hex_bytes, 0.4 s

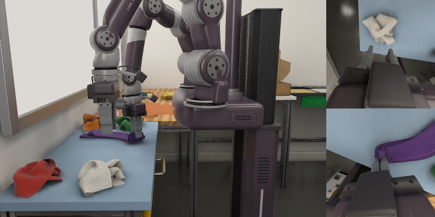R -103 303 1028, 10 99 -10, -59 14 80, 7. L -143 184 693, 0 100 1, 0 -1 100, 42. Base. Camera 1136, 0 19 98, 100 1 0

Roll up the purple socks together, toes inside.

80D87778BB337FE806F158008057FF8008008008C5800800800
